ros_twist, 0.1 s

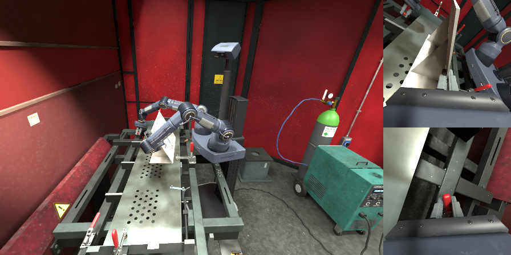R 606 -525 45, 33 23 -91, 91 18 38, 20. L 470 41 220, -48 -77 -41, -83 26 49, 3. Base. Camera 647 1117 836, -32 -85 -41, -94 33 5

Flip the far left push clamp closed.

right_twist: {linear: {x: -0.008, y: -0.047, z: 0.075}, angular: {x: -0.11, y: -0.02, z: -0.20}}
right_gripper: {position: 0.014}
left_twist: {linear: {x: 0.000, y: 0.000, z: 0.000}, angular: {x: 0.00, y: 0.00, z: 0.00}}
left_gripper: {position: 0.000}
cmd_vel: {linear: {x: 0.000, y: 0.000}, angular: {z: 0.00}}
